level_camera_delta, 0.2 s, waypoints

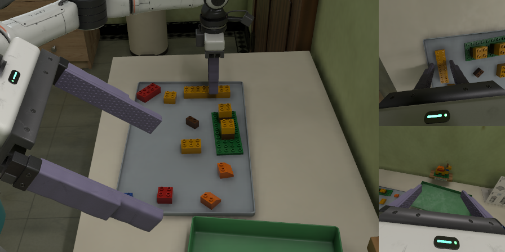R -52 335 343, 79 61 4, 5 0 -100, 128. L 45 730 1055, 0 100 0, 1 0 -100, 50. Base. Camera 774, -2 64 77, 100 3 0

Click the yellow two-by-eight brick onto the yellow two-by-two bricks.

R500500500 L500515500 B500500500
